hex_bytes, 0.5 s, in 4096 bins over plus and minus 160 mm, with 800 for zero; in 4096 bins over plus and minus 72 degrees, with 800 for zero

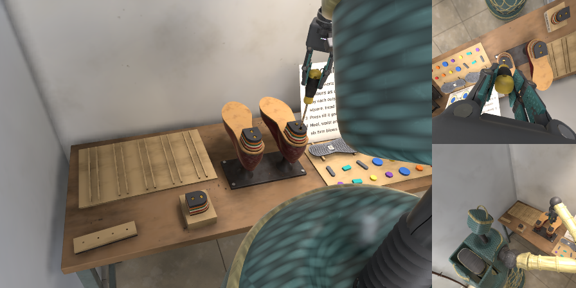R 279 430 749, 1 100 0, -92 1 39, 30. Base. Camera 822, 2 67 74, 100 -3 0

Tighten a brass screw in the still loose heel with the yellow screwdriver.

7F07F87A97FC804C4AFFA800800800
